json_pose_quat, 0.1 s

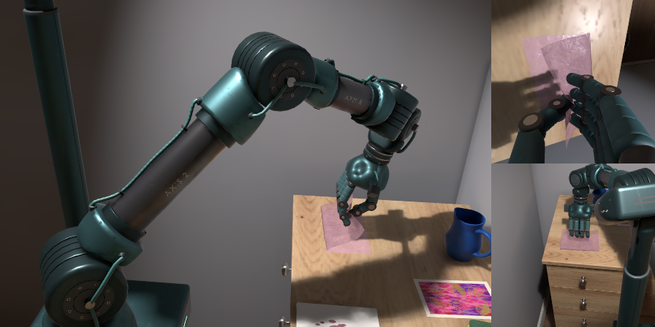R 488 370 905, -30 0 -95, -95 1 30, 0, tips 0 -10 145, 35 0 147, 12 3 148, -12 3 148, -35 -1 146. Camera 343 -604 1532, -8 88 -47, 100 10 1
{"arm": {"position": [0.488, 0.370, 0.905], "rotation": [0.108, 0.694, -0.704, -0.109], "gripper": 0.000, "thumb": [0.000, -0.010, 0.145], "index": [0.035, 0.000, 0.147], "middle": [0.012, 0.003, 0.148], "ring": [-0.012, 0.003, 0.148], "little": [-0.035, -0.001, 0.146]}}

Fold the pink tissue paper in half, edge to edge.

{"arm": {"position": [0.502, 0.370, 0.884], "rotation": [0.113, 0.690, -0.705, -0.117], "thumb": [0.000, -0.007, 0.143], "middle": [0.012, -0.001, 0.146], "ring": [-0.012, -0.001, 0.146]}}
